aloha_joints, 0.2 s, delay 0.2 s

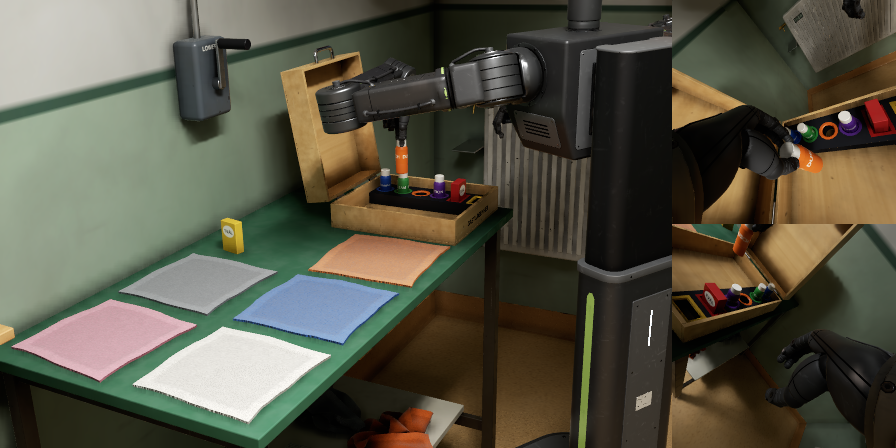R joints 94 66 -109 108 88 -37 -3, 511 -233 983, 0 0 -100, 71 70 0, 37, tips 13 14 105, 20 64 106, 5 65 106, -9 34 55, -18 33 50. L joints 74 50 -78 114 60 -63 36, 519 119 1019, -1 0 -100, -85 52 1, 17, tips 13 -24 105, 20 -54 105, 6 -54 106, -9 -36 47, -18 -35 43. Torso joints 779. Base. Camera -1177 1295 1532, 82 -47 -33, -51 -86 -4
[1.283, 0.867, -1.357, 1.990, 1.042, -1.099, 0.621, 0.22, 0.013, -0.024, 0.105, 0.020, -0.054, 0.105, 0.006, -0.054, 0.106, -0.009, -0.036, 0.047, -0.018, -0.035, 0.043, 1.635, 1.147, -1.903, 1.891, 1.534, -0.652, -0.047, 0.46, 0.013, 0.014, 0.105, 0.020, 0.064, 0.106, 0.005, 0.065, 0.106, -0.009, 0.034, 0.055, -0.018, 0.033, 0.050, 0.779, 0.000, 0.000, 0.000]

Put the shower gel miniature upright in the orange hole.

[1.281, 0.601, -1.403, 1.741, 1.043, -1.024, 0.501, 0.04, 0.014, -0.038, 0.100, 0.019, -0.048, 0.104, 0.005, -0.046, 0.102, -0.009, -0.035, 0.047, -0.018, -0.035, 0.043, 1.634, 1.148, -1.903, 1.892, 1.533, -0.652, -0.046, 0.47, 0.013, 0.014, 0.105, 0.020, 0.064, 0.106, 0.005, 0.064, 0.106, -0.009, 0.034, 0.055, -0.018, 0.033, 0.050, 0.779, 0.000, 0.000, 0.000]
